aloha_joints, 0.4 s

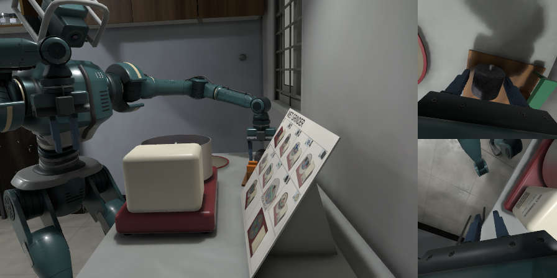R joints 115 53 -96 129 -69 92 -90, 325 -179 229, -1 1 -100, 26 97 1, 26. L joints 74 78 -87 77 90 -76 -66, 426 549 35, 1 -1 -100, 91 42 0, 75. Torso joints 321. Base. Camera 1026 -546 379, -61 77 -20, 79 61 -5
[1.291, 1.355, -1.525, 1.344, 1.571, -1.328, -1.153, 0.68, 2.012, 0.933, -1.671, 2.255, -1.198, 1.598, -1.562, 0.24, 0.321, 0.000, 0.000, 0.000]

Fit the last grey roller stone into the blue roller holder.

[1.291, 1.355, -1.525, 1.344, 1.571, -1.328, -1.154, 0.39, 2.012, 0.933, -1.671, 2.254, -1.198, 1.598, -1.562, 0.24, 0.321, 0.000, 0.000, 0.000]
